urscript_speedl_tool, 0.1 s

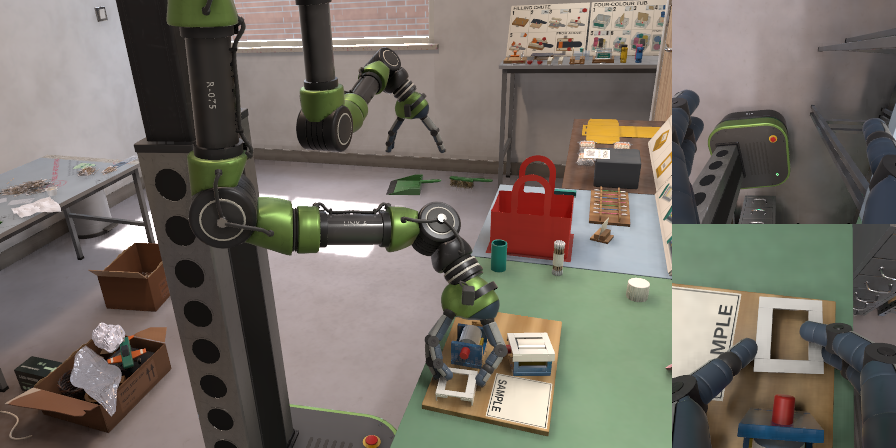R 147 614 733, -22 77 -60, -97 -11 22, 41, tips 0 -30 145, 12 21 145, -12 36 147. L 177 508 1552, 7 99 9, 91 -3 -42, 126, tips 0 75 145, 12 -74 147, -12 -74 147. Base. Camera 648, -3 42 91, 100 8 0

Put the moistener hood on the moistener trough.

speedl(in_tool([0.057, 0.007, -0.177, 0.03, 0.04, 0.09]), a=5) # right
rq_move(202) # right
set_thumb([0.000, 0.000, 0.000]) # right
set_index([0.000, 0.000, 0.000]) # right
set_middle([0.000, 0.000, 0.000]) # right
speedl(in_tool([0.000, 0.000, 0.000, 0.00, 0.00, 0.00]), a=5) # left
rq_move(0) # left
set_thumb([0.000, 0.000, 0.000]) # left
set_index([0.000, 0.000, 0.000]) # left
set_middle([0.000, 0.000, 0.000]) # left
set_base([0.000, 0.000, 0.00])
